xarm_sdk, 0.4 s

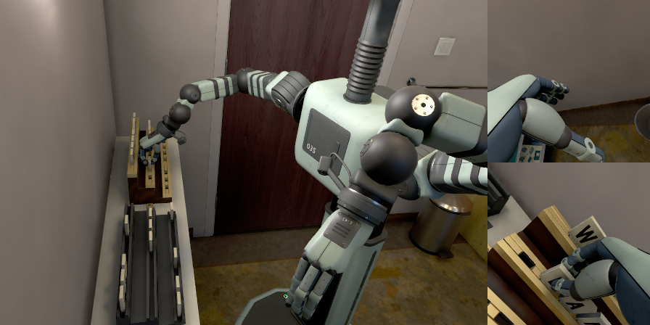R 417 -485 117, 4 -1 -100, 96 -27 5, 6, tips 13 30 105, 20 49 106, 5 48 106, -8 36 47. L 461 342 433, 0 0 -100, -96 -29 0, 81, tips 13 10 103, 18 -89 104, 3 -89 105, -11 -90 102. Base. Camera 767 573 862, -48 -68 -55, -85 52 10
right.set_servo_cartesian([416.9, -485.0, 117.3, 177.4, 0.1, 74.5])
right.set_gripper_position(63)
right.move_thumb(12.6, 29.5, 105.2)
right.move_index(19.8, 48.5, 105.5)
right.move_middle(5.5, 47.7, 105.9)
right.move_ring(-8.4, 36.0, 46.7)
left.set_servo_cartesian([460.8, 341.6, 433.2, 179.9, -0.1, -73.2])
left.set_gripper_position(850)
left.move_thumb(12.6, 10.3, 103.3)
left.move_index(17.7, -89.0, 104.3)
left.move_middle(3.4, -89.5, 105.3)
left.move_ring(-10.6, -90.1, 102.1)
base.move(0.0, 0.0, 0.0)

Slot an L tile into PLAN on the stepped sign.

right.set_servo_cartesian([416.7, -485.3, 116.6, 177.4, 0.1, 74.4])
right.set_gripper_position(146)
right.move_thumb(12.6, 24.8, 105.2)
right.move_index(19.4, 53.2, 105.6)
right.move_middle(5.5, 52.9, 106.0)
right.move_ring(-8.4, 35.5, 47.7)
left.set_servo_cartesian([460.9, 341.3, 433.5, 179.9, -0.1, -73.2])
